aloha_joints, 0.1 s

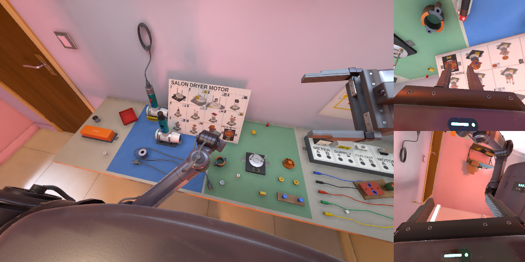R joints 13 74 12 121 -53 59 -131, 381 -165 553, -5 98 -19, -93 -11 -34, 110. L joints 5 3 -39 100 26 -68 -11, 523 6 145, 57 -13 -81, 37 92 11, 32. Torso joints 855. Base. Camera 126 13 756, 57 13 -81, 21 -98 0
[0.090, 0.061, -0.678, 1.751, 0.461, -1.182, -0.193, 0.29, 0.224, 1.286, 0.217, 2.118, -0.927, 1.029, -2.286, 1.00, 0.855, 0.000, 0.000, 0.000]

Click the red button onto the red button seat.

[0.156, -0.008, -0.711, 1.675, 0.555, -1.244, -0.123, 0.29, 0.224, 1.285, 0.218, 2.119, -0.928, 1.029, -2.285, 1.00, 0.855, 0.000, 0.000, 0.000]
